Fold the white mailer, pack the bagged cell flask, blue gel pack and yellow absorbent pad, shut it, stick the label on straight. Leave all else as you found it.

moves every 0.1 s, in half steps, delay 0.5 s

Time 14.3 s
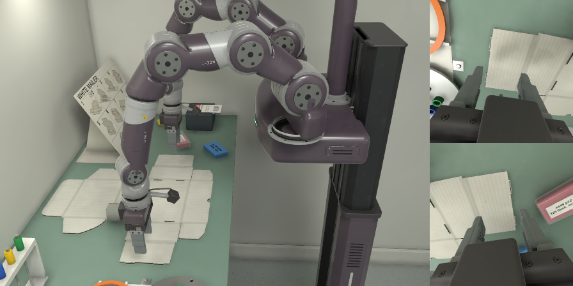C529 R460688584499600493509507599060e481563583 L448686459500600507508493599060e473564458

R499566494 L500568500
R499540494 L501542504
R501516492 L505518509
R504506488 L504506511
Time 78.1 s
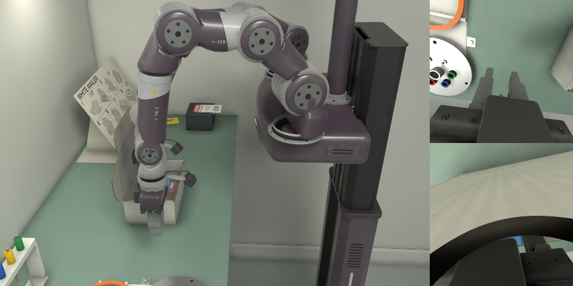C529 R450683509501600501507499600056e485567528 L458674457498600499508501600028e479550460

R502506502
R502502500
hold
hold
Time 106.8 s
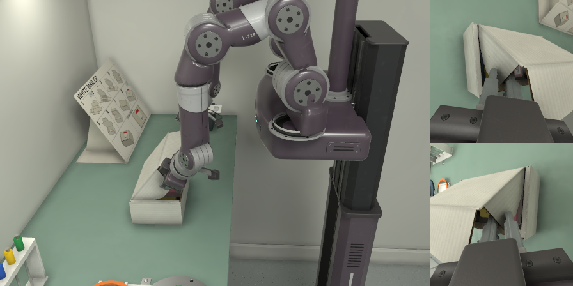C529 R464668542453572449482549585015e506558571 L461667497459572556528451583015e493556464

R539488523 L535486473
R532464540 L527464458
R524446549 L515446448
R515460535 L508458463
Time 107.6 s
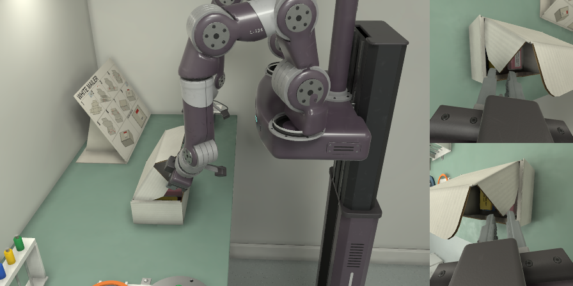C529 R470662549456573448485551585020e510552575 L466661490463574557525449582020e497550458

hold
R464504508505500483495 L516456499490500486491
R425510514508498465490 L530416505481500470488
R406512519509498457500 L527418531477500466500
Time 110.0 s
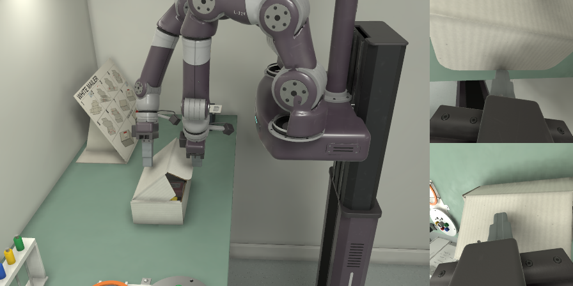C529 R445671522497591458506542590000e482557552 L483664515497594534507466594000e497541490

R506504499 L475538502502498514500
R506504499 L471528501502498514500
L471518501502496514500
L471512501500496514500
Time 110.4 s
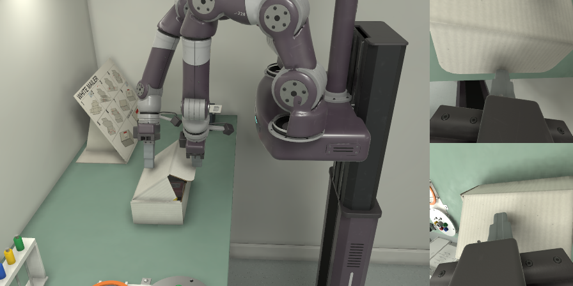C529 R446672522497590458506543590000e482558552 L483664515497594534507466594000e496541490

R504502499 L473506502500498512500
R504502499 L479504503501498508500
R506506499 L488506502
R510510500 L498510500500500502500
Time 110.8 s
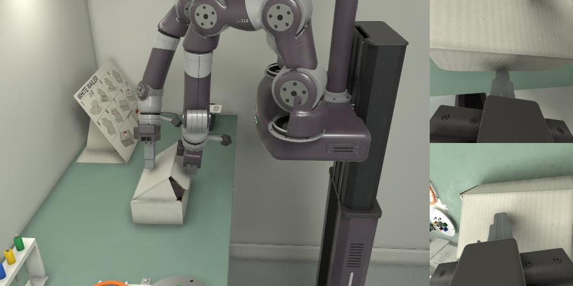C529 R446672522497591458506543590000e482558552 L478671516489593535509466594000e498550489

R511514498 L504510499
R511514498 L510508500
R510514500 L520502499500500500500
R508512499 L527494494501500496500
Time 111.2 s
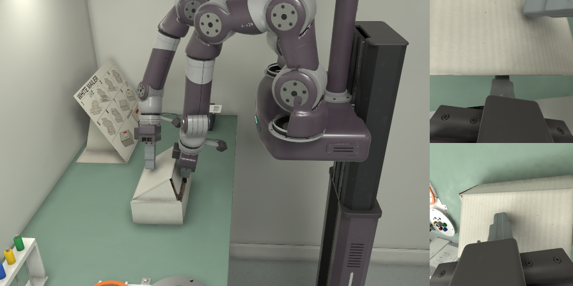C529 R447672522497591458506542590000e482558552 L472673516481592535510466594000e500553488

R508514499 L523476471500502486500
R508518499 L516462452497504479500
R508524499 L510472461499504484500
R506524499
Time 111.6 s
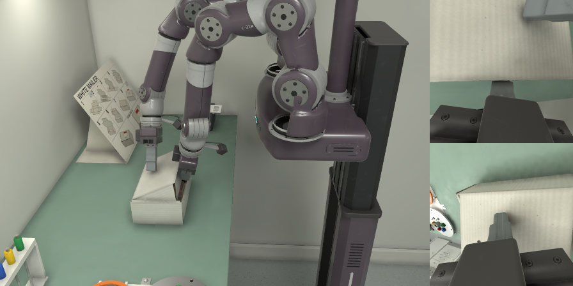C529 R448674522497591458506543590000e482560552 L473676516481592535510466594000e500556488

R504520499 L505498497
R504516499
R504512499
hold
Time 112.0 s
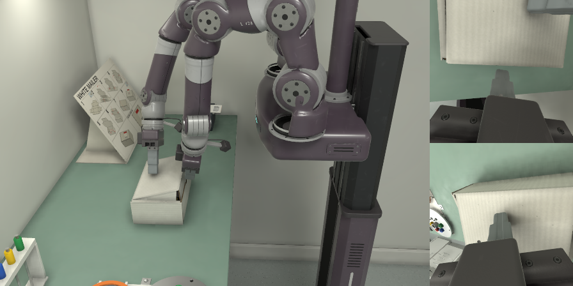C529 R449677522497590457506543590000e481562552 L477671511489593535508466594000e497550485

hold
R504498499
R506484503502502500500 L502498500
R507476521510514504500
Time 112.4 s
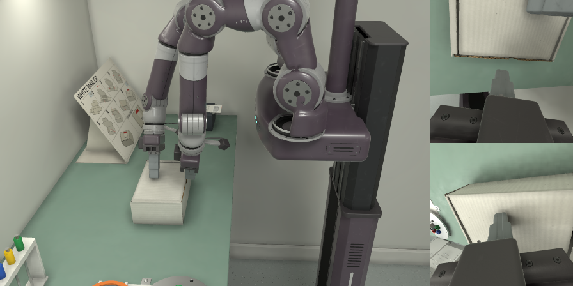C529 R449681522496590458506543590000e481565552 L477670509492593535508466594000e495548484

R509472542517526509500 L503496496498504500500
R512474553521534509500 L491494478495520503500
R511476555523536510500 L476490460491540507500
R511478555523536510500 L466488448489550506500
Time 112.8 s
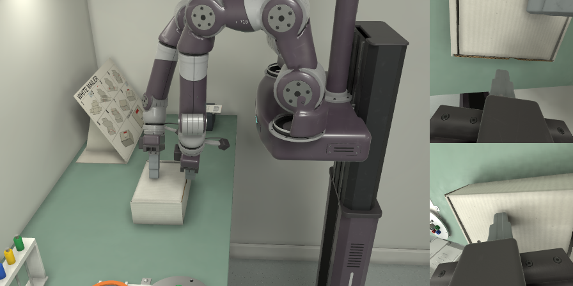C529 R449680522497591458506542590000e481565552 L477670509492593535508466594000e495548484

R511478558525536510510 L462490447487552506500
R515478571529538511500 L463490451487552508500
R521480582528540513515 L466490458489550508500
R524484575518534515500 L474492471491542507500
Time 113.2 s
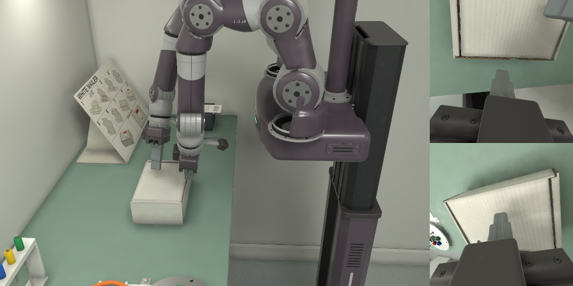C529 R450676528488593466516535592000e486557552 L477670508493594534511467594000e493547483

R522490562503528517500 L480496485491534505500
R521494556495526517500 L481498491491530505500
R522496552495522515506e565520527 L481498493493526505500
R518496541498518512500e530504515 L485498493495520505500
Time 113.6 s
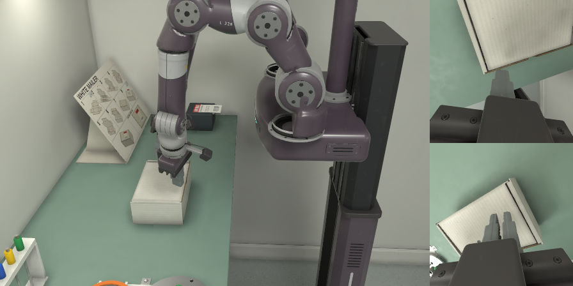C529 R452671542473596491542520589010e496551553 L468667496500596527550476584000e485544478

R515496531498514510500e508494511 L488498496495516503500
R512496526496512510500e490486511 L488498496496514501500e499500506
R512496526496512510500e490488511 L488498498498514502500
R512496526496512510500e500496512 L490498498497516504500
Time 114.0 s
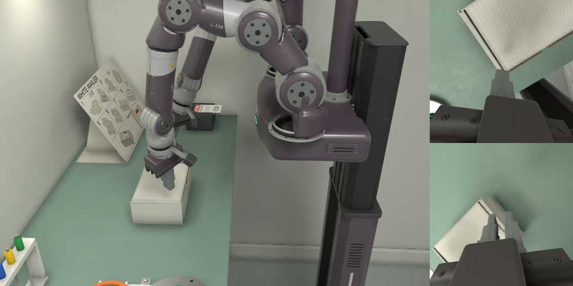C529 R456669555463593503557520580015e512554559 L464666492503598521570482570000e481543477

R514496527496512510500e502498511 L492498499495516503500e499500504
R520496542496518513505 L486498498495522503500
R531496572491526519500e508502513 L474498498493536505500e484504512
R544496592486530522500e492498560 L464500498489546506500e486502510
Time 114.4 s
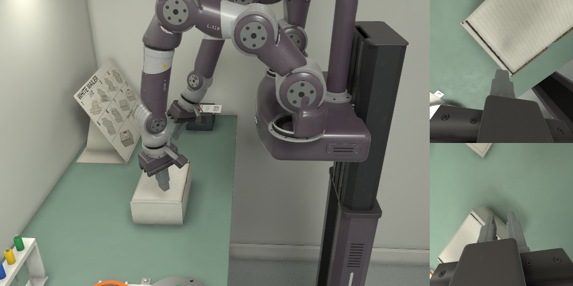C529 R459668564455589506565528571021e516553562 L460666491504598517580487558000e480544478

R551502597485526520500e483500582 L460500499489550508500e491512517
R557508598484520514505e488508597 L458498499489552508500e493512515
R559510597484518512500e500508561 L460498497489552508500e491510515
R561510595484518512503e529520606 L470498497489542506500e497506508
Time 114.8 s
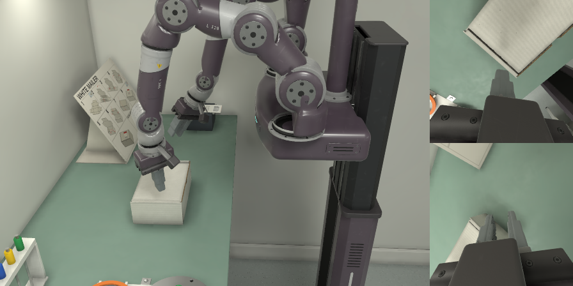C529 R462667571448585508569536563026e517552565 L457666490504599514588490547000e479544478

R561510597486518512500e515514567 L486498498493522505500e497506508
R561510599484518512503e557524598 L496498499498506502500e501502504
R561508599484516512500 Le500502500
R561510597484518512500
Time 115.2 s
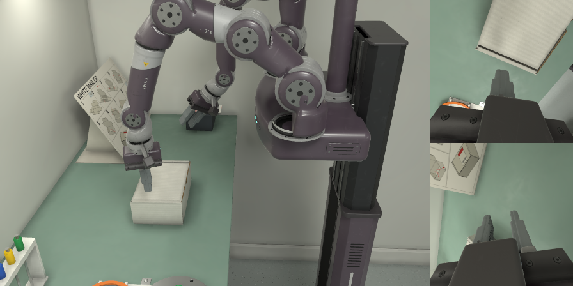C529 R472667590439579509573552545031e516552581 L448666490502600505599497513000e477546481

R559510597486518510500 L502498498
R559510597486518510505
R559508597486518510500
R561508595484518510503
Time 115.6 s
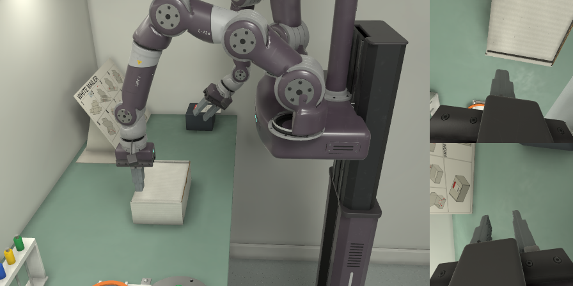C529 R483669610433574507573563528037e525557603 L444666490500600499600500493000e476547483

R559508595485518508500
R548508577489514506500
R526504541495508503500
hold
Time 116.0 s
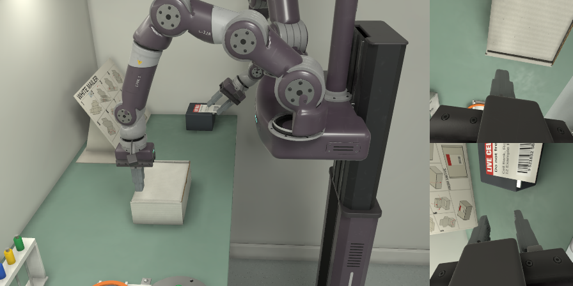C529 R495672631428569507569572510042e540562619 L444666490500600499600500493000e476547483

hold
hold
R500496498500500500500
hold
